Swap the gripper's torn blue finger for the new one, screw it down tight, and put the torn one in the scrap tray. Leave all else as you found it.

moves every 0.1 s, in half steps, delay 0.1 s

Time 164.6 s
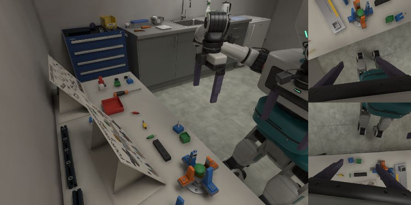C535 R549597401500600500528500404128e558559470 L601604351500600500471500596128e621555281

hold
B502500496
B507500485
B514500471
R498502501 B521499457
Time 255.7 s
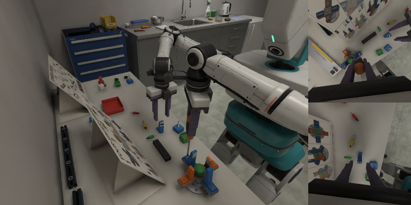C535 R506636409500600500588500548052e519559483 L530609359500600500476500597030e580556305

L501498498500384500500
L501498498502384501500
L502500499502384501500
L502500499500384500500e513474504
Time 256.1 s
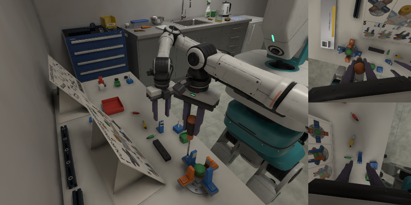C535 R506636409500600500588500548052e519559483 L530609358500600500415500553030e582553305

L502500501500386500500
L502498501500386500500
L502500501500384500500
L502500501500384500500e514470510
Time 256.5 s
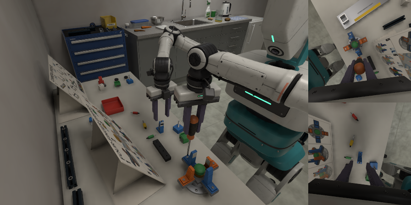C535 R506636409500600500588500548052e519559483 L530609358500600500405500468030e584547306

L501500502500384500500
L501498502500384500500
L499500502500384500500
L499500502499386502500e516468517
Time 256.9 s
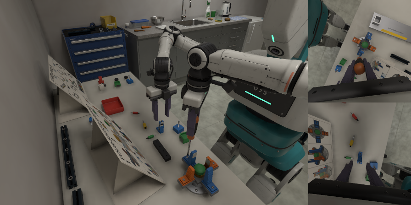C535 R506636409500600500588500548052e519559483 L531609359500600500466500406030e587541309

L499500502499386502500
L501498502500384500500
L499498502500384500500
L498500501500384500500e516470530
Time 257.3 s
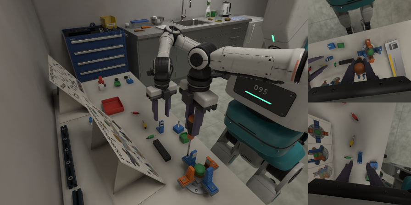C535 R506636409500600500588500548052e519559483 L531609359500600500560500420030e590534315

L498502501500384500500
L498504499500394500500
L498510499500434500500
L500516500500486500500
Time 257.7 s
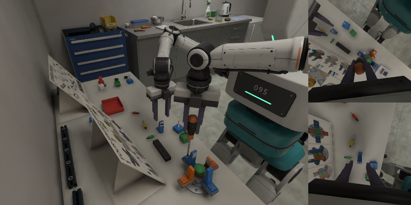C535 R506636409500600500588500548052e519559483 L530610359500600500599500489030e593529320

L502512501500546500500
L500512500500594500500
L501510498502614501500
L501510498502618501500
